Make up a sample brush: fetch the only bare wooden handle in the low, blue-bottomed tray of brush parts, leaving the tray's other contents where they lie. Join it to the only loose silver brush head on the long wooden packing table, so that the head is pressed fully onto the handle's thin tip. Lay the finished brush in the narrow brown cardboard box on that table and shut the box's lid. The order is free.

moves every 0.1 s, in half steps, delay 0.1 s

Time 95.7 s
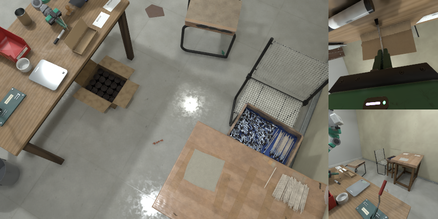C570 R322896543575536445559500581004e341857631

R499504497502464501500
R499506497502464501500e457470438
R502506501502490501500
R502506501502520501500
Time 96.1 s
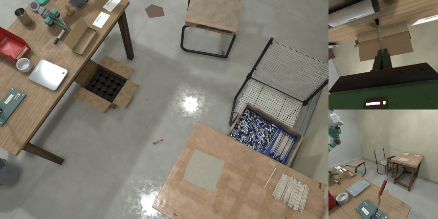C570 R322896542585536461542500591004e334852622

R504506505502536501500
R502506501502536501500
R501506498501510503500
R500506500501482503500
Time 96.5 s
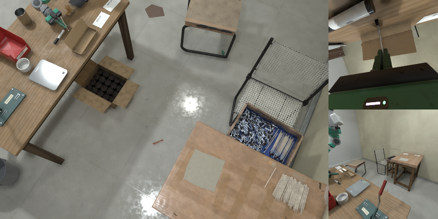C570 R322896543575536444560500580004e341857631

R499506497502464501500e456472440
R501506498502464501500
R503506499502490501500
R502506501502520501500
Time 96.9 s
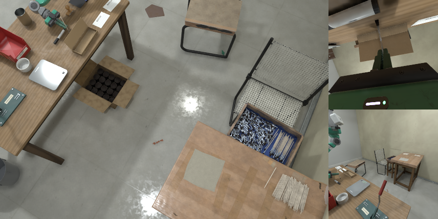C570 R322897542585536461542500591004e335853622

R504508505502536501500
R501506503499534502500e541522558
R501506498499510502500
R500506500502484501500
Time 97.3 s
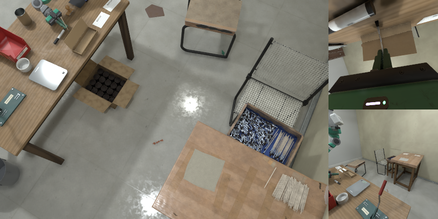C570 R322897543575536444560501580004e341857631

R499504497502480501500
R501504498502490501500
hold
hold
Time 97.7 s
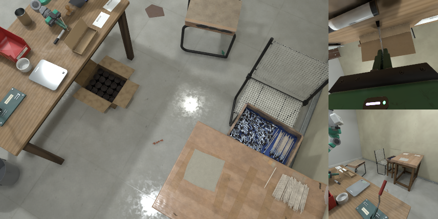C570 R322897543580536452551500586004e338855627

hold
R500504500502484501500
R500504500502474501500
R499506497502492501500
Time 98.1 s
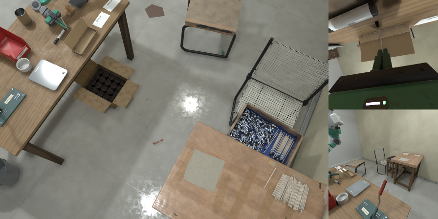C570 R322897543583536457546500589004e335853622

R503506499502520501500e520510535
R506508506500536500500
R502508501499534502500
R501506498501510503500
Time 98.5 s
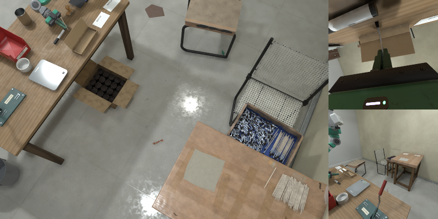C570 R322898543577536447557500582004e341857630

R500506500502484501500
R498506499502480501500
hold
hold
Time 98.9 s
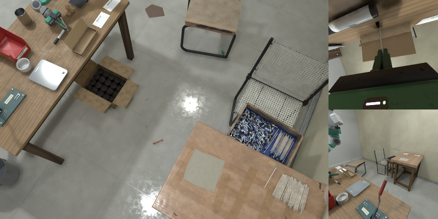C570 R321898542580535452552500586004e338856626

hold
hold
R503506499502486501500
R503506499501476503500
